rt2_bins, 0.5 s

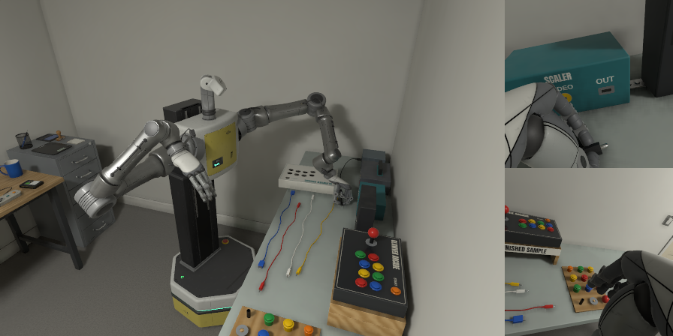R 381 -381 333, 18 18 -97, 94 -33 12, 104, tips 9 -10 133, 25 112 135, 7 113 135, -11 113 131. L 646 284 6, 19 -35 -92, -88 -48 0, 1, tips 18 -39 122, 19 -63 124, 7 -48 71, -11 -45 63. Base. Camera 1080 -1024 904, -53 71 -47, 80 60 -1

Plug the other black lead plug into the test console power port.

0 128 128 128 128 128 128 0 128 128 128 128 128 128 128 128 128 128 128 128 128 128 126 128 128 129 248 128 132 129 127 123 130 128 128 128 128 128 128 128 128 128
